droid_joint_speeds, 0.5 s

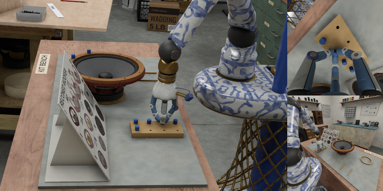R joints -55 34 -21 116 21 34 -1, 388 253 49, 1 0 -100, 94 35 1, 9, tips 0 -12 146, 11 6 146, -11 6 145. Torso joints 578. Base. Camera 660 1609 796, -13 -89 -43, -99 11 7

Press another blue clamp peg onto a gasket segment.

[0.01, -0.16, -0.09, -0.09, -0.12, 0.25, 0.03, 1.00, 0.000, 0.000, 0.000, 0.000, 0.000, 0.000, 0.000, 0.000, 0.000, 0.000, 0.000, 0.000, 0.000]
